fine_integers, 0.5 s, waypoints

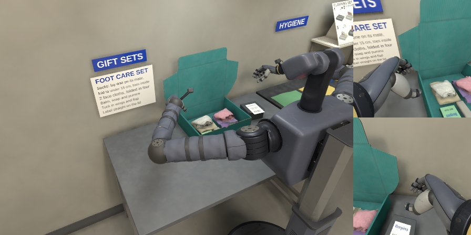R 684 -350 1057, 30 57 -76, 96 -20 22, 38, tips 15 20 124, 21 73 125, 4 73 125, -12 74 122, -28 76 109. L 636 221 1048, 26 -54 -80, -97 -14 -22, 59, tips 15 -9 125, 21 -83 125, 4 -83 125, -12 -83 122, -28 -85 109. Base. Camera -423 731 1809, 74 -33 -58, -43 -90 -3
68404,-34965,105659,-20555,-18043,-9310,3792,1499,2023,12409,2076,7299,12533,396,7330,12501,-1207,7396,12171,-2760,7619,10919,63634,22097,104781,20320,-18917,8621,5865,1527,-908,12458,2056,-8282,12540,430,-8264,12526,-1215,-8336,12190,-2751,-8500,10898,0,0,0

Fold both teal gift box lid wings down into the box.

73002,-33426,106587,-19709,-16100,-11411,3790,1510,1997,12413,2074,7237,12540,396,7339,12504,-1212,7470,12170,-2767,7659,10920,67031,28212,106646,19684,-16906,10731,4688,1528,-1846,12408,2054,-7615,12493,430,-7814,12527,-1213,-7675,12192,-2748,-7898,10899,-1,1,1
